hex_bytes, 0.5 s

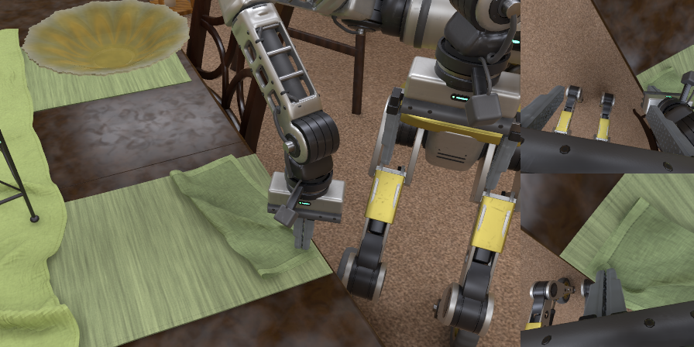R 74 645 579, 0 100 0, -98 0 20, 2. L 214 399 478, 0 100 0, -93 0 36, 110. Camera 670, 0 66 76, 100 -1 0

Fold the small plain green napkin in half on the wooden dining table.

7AA7928137F880880B7FE800800800800800800000
